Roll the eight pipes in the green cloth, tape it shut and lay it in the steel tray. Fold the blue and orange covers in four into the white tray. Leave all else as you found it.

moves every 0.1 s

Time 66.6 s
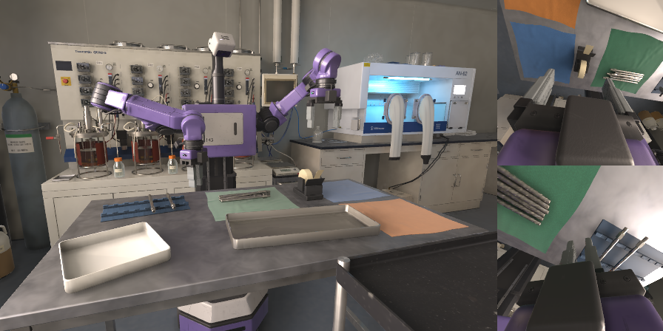C512 R449568480500600500449500414021e372490498 L565517490500600500404500472094e575468574

R459500487500522501500
R459500487500522500500
R458500487500521500503
R458500487500521500500
R458500487500521501500e470515522
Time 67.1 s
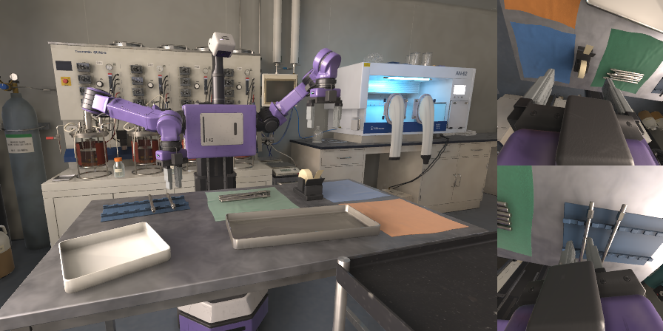C512 R433568475501600500426500432024e357494507 L565517490500600500404500472094e575468574

R460500488500521501500
R463502489500520501500
R469505490500517501500
R475510492500514501500
R482514494500509501500
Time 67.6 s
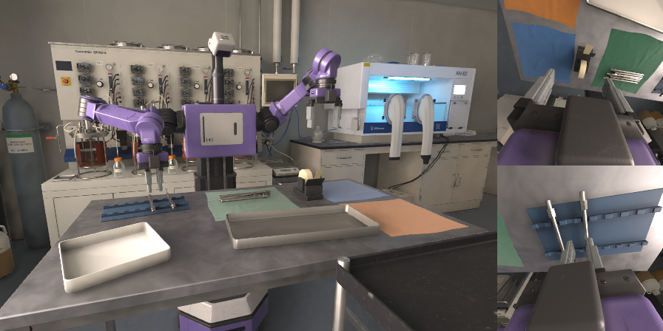C512 R417570471500600500410500457024e348500515 L565517490500600500404500472094e575467574

R488517496500506500500
R493520498
R497522500
R499520500
R501516500
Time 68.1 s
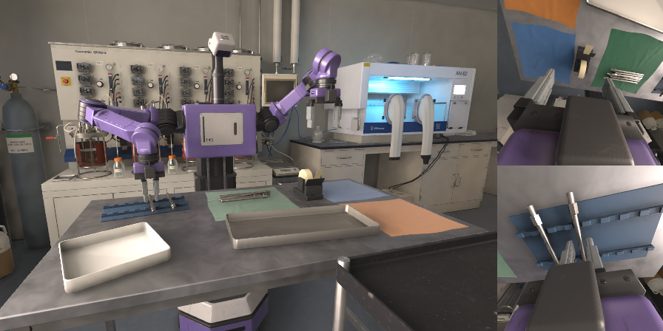C512 R415579470500600500408500460024e347503515 L565517490500600500404500472094e575467574

hold
R500504500
hold
hold
R500500500500500500476
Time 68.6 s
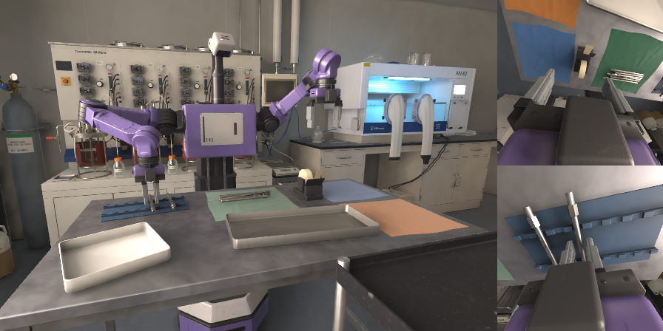C512 R415581470500600500408500460022e347503515 L565517490500600500404500472094e575467574

hold
hold
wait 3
R500494500
R500487500
R501478501
